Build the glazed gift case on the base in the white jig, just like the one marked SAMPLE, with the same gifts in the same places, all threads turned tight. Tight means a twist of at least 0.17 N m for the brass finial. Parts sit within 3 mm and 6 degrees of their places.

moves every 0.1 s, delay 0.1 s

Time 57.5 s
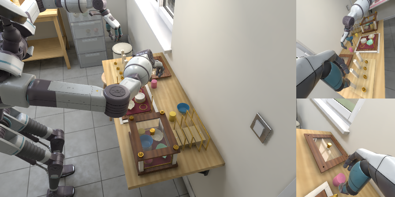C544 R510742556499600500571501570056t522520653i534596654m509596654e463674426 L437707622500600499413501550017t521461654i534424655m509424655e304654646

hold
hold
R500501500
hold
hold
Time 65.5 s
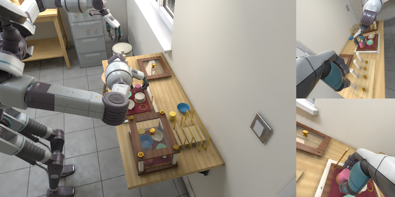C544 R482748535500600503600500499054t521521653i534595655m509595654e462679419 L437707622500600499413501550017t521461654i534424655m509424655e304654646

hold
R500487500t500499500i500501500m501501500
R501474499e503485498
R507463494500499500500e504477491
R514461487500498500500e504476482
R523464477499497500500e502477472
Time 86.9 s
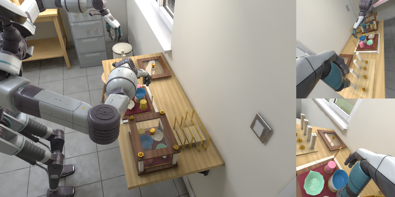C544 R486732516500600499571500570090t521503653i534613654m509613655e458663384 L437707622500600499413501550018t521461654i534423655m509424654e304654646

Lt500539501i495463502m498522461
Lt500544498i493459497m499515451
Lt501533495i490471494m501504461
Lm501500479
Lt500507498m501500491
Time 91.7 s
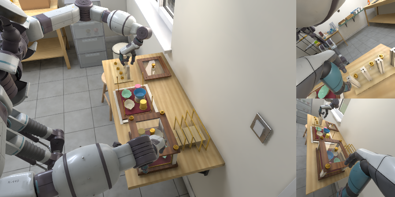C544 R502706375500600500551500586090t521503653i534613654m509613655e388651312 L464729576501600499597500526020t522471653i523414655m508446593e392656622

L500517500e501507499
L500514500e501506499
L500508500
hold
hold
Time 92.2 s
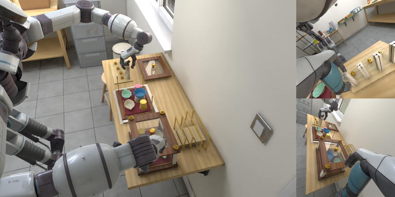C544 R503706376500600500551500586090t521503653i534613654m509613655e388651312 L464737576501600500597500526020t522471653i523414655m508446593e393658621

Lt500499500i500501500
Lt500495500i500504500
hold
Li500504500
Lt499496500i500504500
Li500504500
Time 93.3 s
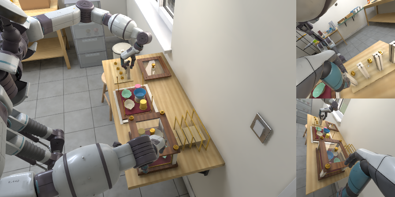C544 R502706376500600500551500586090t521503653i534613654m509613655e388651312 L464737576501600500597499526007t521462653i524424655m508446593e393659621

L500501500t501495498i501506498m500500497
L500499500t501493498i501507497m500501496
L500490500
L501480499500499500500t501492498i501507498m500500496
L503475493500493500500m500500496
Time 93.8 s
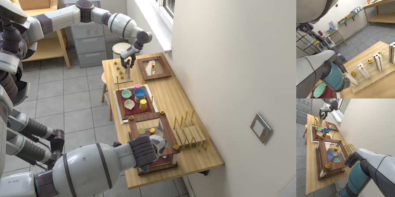C544 R503706376500600500551500586090t521503653i534613654m509613655e388652312 L464734576501600500597499526005t521461653i524426654m508446589e393658621

L507477486500486500500m500500496e502491499
L512479478500478500500m500500496e505492497
L515482472500473500500e504495497
L515484470499470500500m500500496e502497499
L514485471499469500500e497497502
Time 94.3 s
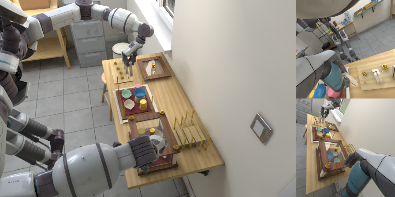C544 R503706375500600500551500586090t521503653i534613654m509613655e388652312 L469723566501600501581499558005t521461653i524425655m509446583e394654620

L513486473499469500500m500499497e495498504
R500499500 L514487473499469499500e494497505
L513488474498469499500e493497506
L513488474498469499500e491495507
L513489475499469499500e489494508
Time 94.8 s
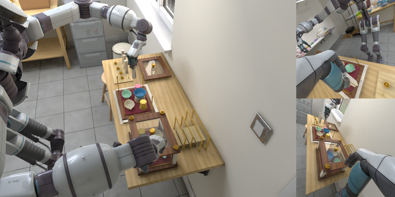C544 R503706375500600500551500586090t521503653i534613654m509613655e388652312 L476715551500600501537499593006t521461653i524425655m509445580e392652621

L512490475499470499500e492493506
L512489476499470499500e491490506
L512489476499469499500e492487505
L512491476499469499500e493484504
L512491475499469498500e497481501
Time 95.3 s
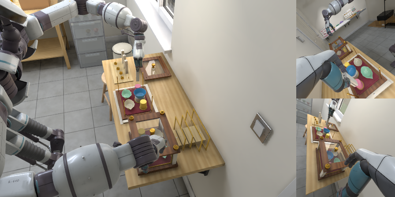C544 R503706375500600500551500586090t521503653i534613654m509613655e388651312 L483710538499600501481499598006t521461653i524425655m509445580e389646624

L512490475499469498500e498476499
L512490475499470498500e503472494
L512489475499471498500e507467489
L511492476500472499500e511464485
L511491477500473499500
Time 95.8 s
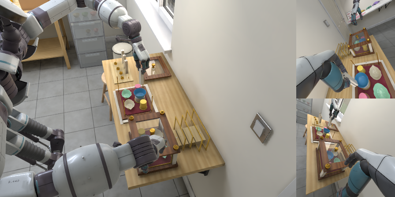C544 R502706375500600500551500586090t521503653i534613654m509613655e388652312 L490705524499600500432500573006t521461653i524425655m509445580e391632621

L511492477500473499500e514480483
L512492475500472499500e519492481
L514491473501471499500
L515491471501470499500
L516490469501469499500
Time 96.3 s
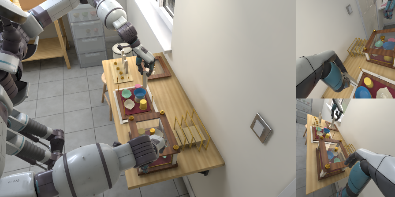C544 R503706376500600500551500586090t521503653i534613654m509613655e388652312 L496700511499600499404500529006t521461653i524425655m509445580e400622610

L516491467501470499500e532483455
L517492466502470499500e533482448
L516497471502475499500
L510507479502483499500
L506508490501491499500
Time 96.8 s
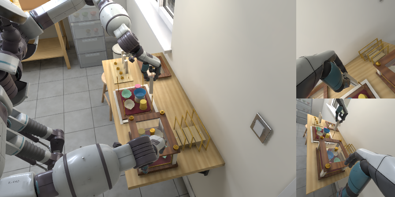C544 R502707375500600500551500586090t521503653i534613654m509613655e388652312 L504697494500600499402500479006t521461653i524425655m509445580e416615587

L502505497
hold
hold
hold
hold
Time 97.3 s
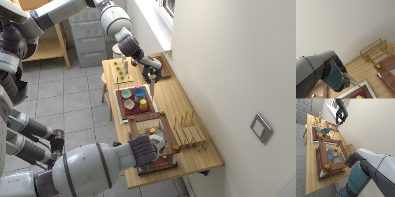C544 R502706376500600500551500586090t521503653i534613654m509613655e388652312 L505699493501600499403501474006t521461653i524425655m509445580e419616582

hold
L500500501500499500500
hold
hold
hold
L500500499500498500500
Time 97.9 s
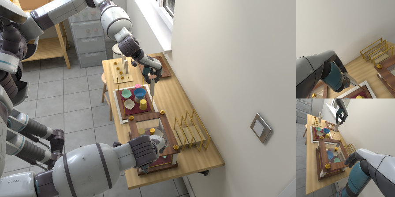C544 R503706376500600500551500586090t521503653i534613654m509613655e388652312 L505699493501600499404501474006t521461653i524425655m509445580e419616582

L501500498500496500500
hold
hold
hold
hold
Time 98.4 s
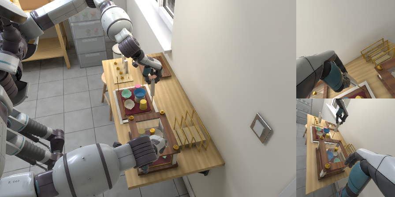C544 R503706375500600500551500586090t521503653i534613654m509613655e388652312 L505699492501600499405501470006t521461653i524425655m509445580e420616581

hold
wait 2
L500501500
L499503500
L499504500
L500504500
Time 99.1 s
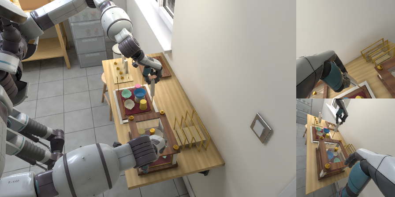C544 R503706375500600500551500586090t521503653i534613654m509613655e388652312 L505699492501600499405501470006t521461653i524425655m509445580e420616581

L500503500
L500503500
L500502500
hold
hold
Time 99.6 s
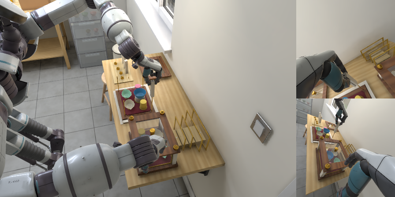C544 R503706375500600500551500586090t521503653i534613654m509613655e388652312 L505701492501600499405501470006t521461653i524425655m509445580e420617581

L503502498501500502500
L505504497502500504500e506499488
L505505496502500504500e506498487
L503504498
L497504502500500498500
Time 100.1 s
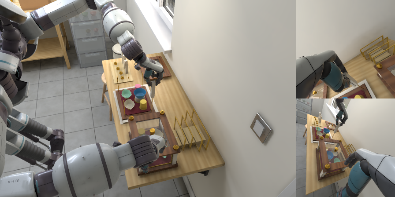C544 R503706375500600500551500586090t521503653i534613654m509613655e388651312 L506702491497600501405497470006t521461653i524425655m509445580e422617577

L493501504498500495500
L492500505497500495500
L494501504497500496500
L499503500499500499500
L503504497501500502500
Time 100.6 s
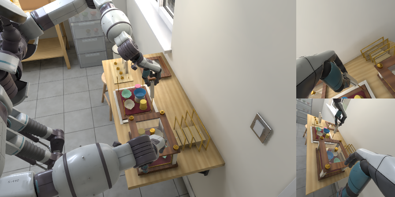C544 R502706376500600500551500586090t521503653i534613654m509613655e388651312 L504703493503600498405502470006t521461653i524425655m509445580e420618582

L504502497
hold
hold
hold
hold
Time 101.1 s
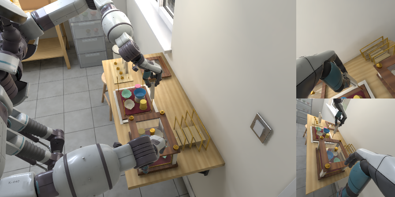C544 R503706375500600500551500586090t521503653i534613654m509613655e388651312 L505704492501600499405501470006t521461653i524425655m509445580e421618580

hold
hold
L500510500
L500520500e504509498
L500526501e505511497
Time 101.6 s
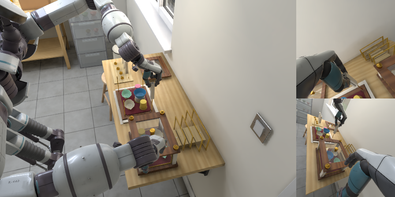C544 R503706375500600500551500586090t521503653i534613654m509613655e388651312 L505706492501600499405501470006t521461653i524425655m509445580e421619580

L501525501
L500526500
L500527500
L500527500e505515497
L500526500e505512495
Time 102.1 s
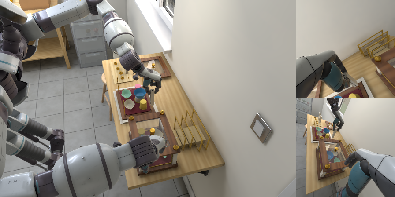C544 R503706375500600500551500586090t521503653i534613654m509613655e388652312 L505720492501600499405501470006t521461653i524425655m509445580e424627579

L500523500
L500521500
L500512500500500500500
L500504500
hold
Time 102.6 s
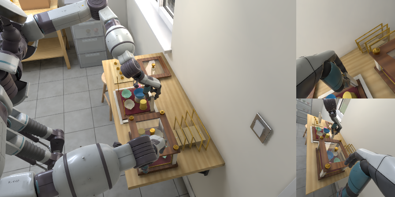C544 R503706375500600500551500586090t521503653i534613654m509613655e388651312 L506731492501600499405500470006t521461653i524425655m509445580e426633578

hold
hold
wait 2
L500500500499500499500
L500502500499500498500
L500504500
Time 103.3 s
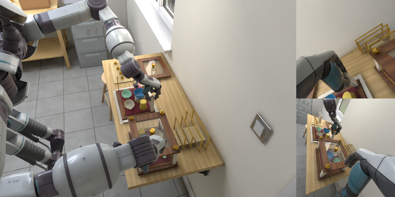C544 R503706375500600500551500586090t521503653i534613654m509613655e388651312 L506731492501600499405501470006t521461653i524425655m509445580e426633578

L500505500
L501506500
L500506500
hold
L500501500
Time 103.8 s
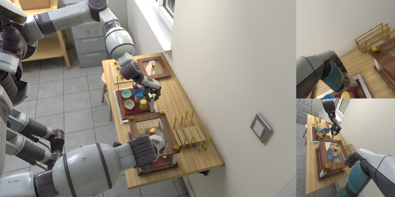C544 R503706375500600500551500586090t521503653i534613654m509613655e388651312 L506734492503600499405502470006t521461653i524425655m509445580e426635578

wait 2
Lt501496499i501504499
Lt500501500i500501500
Li500499500
Lt500501500
Li500499500
Lt500501500i500499500
Lt500505500i499494500m500500501
Lt500509500i498491500m500501506
Lt501506500m500501505
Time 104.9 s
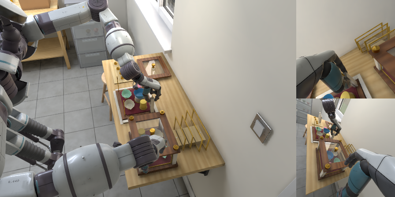C544 R503706375500600500551500586090t521503653i534613654m509613655e388651312 L506734492503600499405502470012t521465653i523421655m509445580e426636578

Lt500502500i499496500m500503506
Li500499500m500502505
Lm500501505
hold
Lm500499502
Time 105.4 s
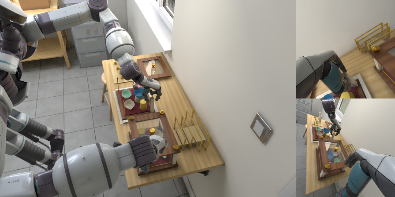C544 R503706375500600500551500586090t521503653i534613654m509613655e388651312 L506734492503600499405502470018t521469653i523415655m509448589e426636578

Lm500499502
Lm500499502
Lm500499502
L500493500t500501501i500499500e499493500
L500482500m500499501e497487502
L496479508499506500500t500501500e490484514
L489487524499517500500
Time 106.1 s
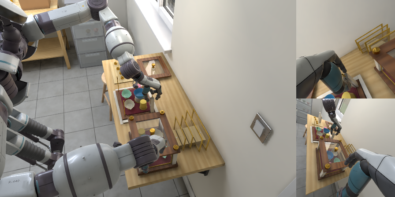C544 R503706375500600500551500586090t521503653i534613654m509613655e388652312 L506731492503600498405502470020t521470654i523414655m509446592e425633579

L483496537500525500500
L482499540500529500500e464496552
L483500538499530501500e463493547
L484500535499530501500e466491538
L485501531499528501500e470488530
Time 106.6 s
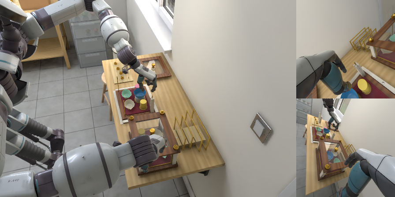C544 R503706376500600500551500586090t521503653i534613654m509613655e388651312 L498727509502600498401502513020t521470653i523414655m509446593e410628601

L487500527499525501500e477484520
Re500499500 L489500525499523501500e482480511
L491498523499521500500
L492501521500519500500e484511518
L493499520500518500500e482529525
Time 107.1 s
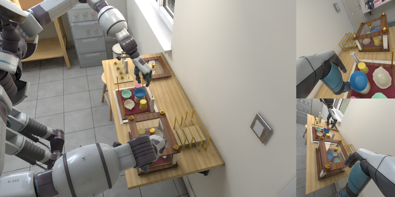C544 R502706375500600500551500586090t521503653i534613654m509613655e388651312 L491727523501600498417502556020t521470653i523413655m509446593e398621611

L491501521500520501500
L491499522499522501500
L490500523499523501500
L488501525500525501500e486532514
L487501527500528500500e490526509
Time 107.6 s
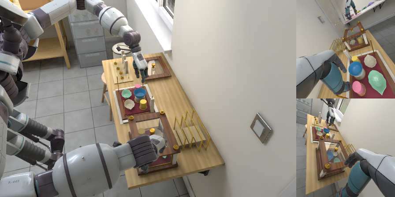C544 R502706376500600500551500586090t521503653i534613654m509613655e388652312 L486727534500600498444502583020t521470653i523413655m509446593e389639623

L488500528500530500500
L487503529500530501500
L487501529501530501500e503513499
L487501529501530501500e505507497
L487500529501530501500e508505495
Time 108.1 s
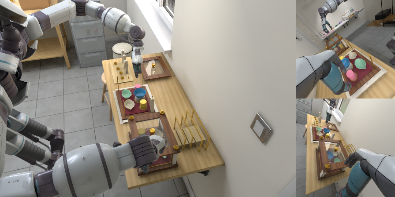C544 R503706376500600500551500586090t521503653i534613654m509613655e388651312 L480727549501600499495501600020t521470653i523413655m509446593e385650627

L486499529501530502500e509503494
L486500530501530502500e509502494
L486500530501530501500e507500495
L486500531501530501500e507499495
L485500532502530501500e505497496
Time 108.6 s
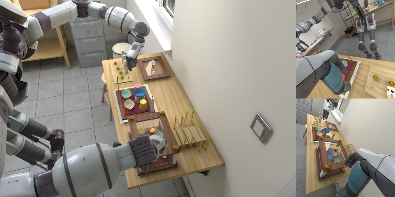C544 R503706375500600500551500586090t521503653i534613654m509613655e388652312 L472726565501600499548501588020t521470653i523413655m509446593e388651625

L484501533502530501500e502495498
L484500535501530501500
L483500537501530501500
L483500536502528500500
L486500530502523500500e494494504
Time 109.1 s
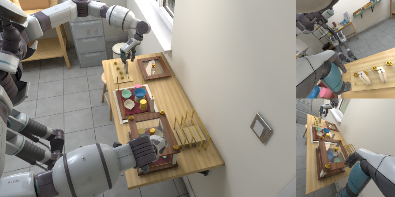C544 R503706375500600500551500586090t521503653i534613654m509613655e388651312 L464726583501600498587500549020t521470653i523413655m509446593e387650625

L489500523502516501500e495492503
L494499513501509501500e499496501
L498500504501503501500
hold
hold
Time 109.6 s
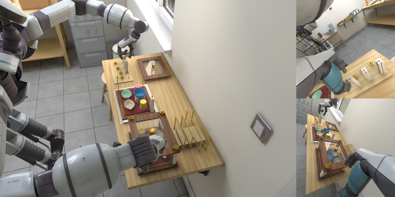C544 R502706375500600500551500586090t521503653i534613654m509613655e388651312 L459726593501600499597499526020t521470653i523413655m509446593e384648627

hold
hold
hold
L500507501
L501515501
L501519501501501500500
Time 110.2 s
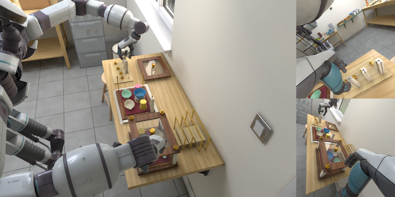C544 R502706375500600500551500586090t521503653i534613654m509613655e388651312 L459728593500600500597500526020t521470653i523413655m509446593e385649627

L500519501
L500517500
L500514500
L500508500
hold
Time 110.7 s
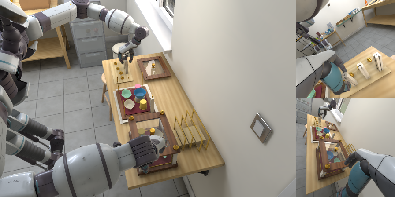C544 R503706375500600500551500586090t521503653i534613654m509613655e388651312 L459737593500600501597500525020t521470653i523413655m509446593e386654626

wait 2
Lt500498500i500503500
Lt500495500i500506500
hold
Lt500496500i501506500
Lt500497500i501506500
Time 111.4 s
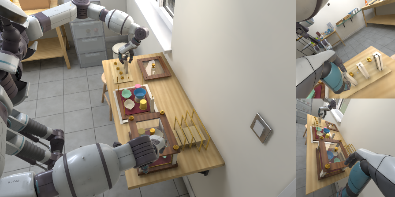C544 R503706375500600500551500586090t521503653i534613654m509613655e388651312 L459737593501600501597499525014t521467653i523418655m509446593e386654626

Lt500497500i501506500
Lt500496500i500506500
Lt500496500i500506500
Lt500499500i500502499
Lt500496499i501505498m500500499
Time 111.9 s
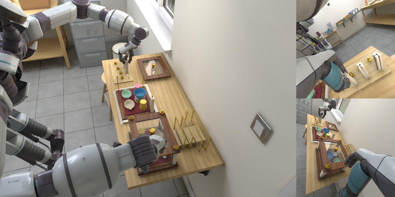C544 R503706375500600500551500586090t521503653i534613654m509613655e388651312 L459737593501600501597499525007t521463653i524425656m509446593e386654626

Lt501493498i502508497m500501496
Lt501492498i501508498
L500498500t501492498i501508498m500500496
L500490500i501508498m500500496e498491501
L500481499500499500500m500500496
